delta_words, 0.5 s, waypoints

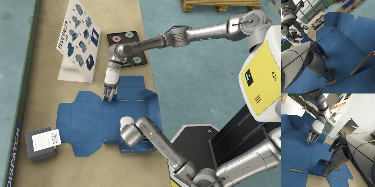R -27 1061 644, -7 93 -37, -16 -38 -91, 27, tips 15 20 122, 17 81 123, 7 47 80, -11 44 71. L 68 1138 495, -1 100 0, 14 0 -99, 22, tips 15 -22 119, 18 -72 120, 7 -47 79, -11 -44 70. Base. Camera 1141, 10 84 54, 99 -11 0

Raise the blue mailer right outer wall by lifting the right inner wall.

R right 26 down 10 away 100 tipaway 3 cw 6 tipright 1t500500500i500500500m500500500r500500500 L right 1 down 15 tipaway 0 open 4t499499503i498492504m500500500r500500500 B500500500
